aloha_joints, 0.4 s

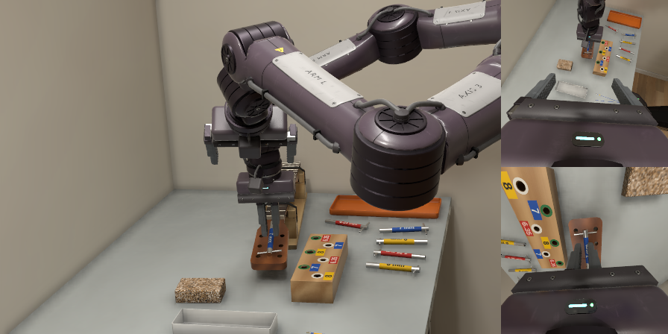R joints 86 3 -116 44 -73 8 -152, 613 -118 103, 4 -15 -99, 96 28 -1, 12. L joints 62 67 -49 111 -64 14 -114, 517 160 344, 29 -67 -68, -93 -36 -5, 110. Torso joints 808. Camera -9 1330 711, 40 -87 -29, -92 -39 -7
[1.081, 1.165, -0.854, 1.946, -1.122, 0.250, -1.997, 1.00, 1.506, 0.053, -2.032, 0.774, -1.267, 0.139, -2.647, 0.11, 0.808]

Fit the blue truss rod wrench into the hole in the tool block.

[1.080, 1.166, -0.854, 1.945, -1.122, 0.251, -1.998, 1.00, 1.494, 0.023, -2.050, 0.742, -1.270, 0.130, -2.643, 0.20, 0.808]
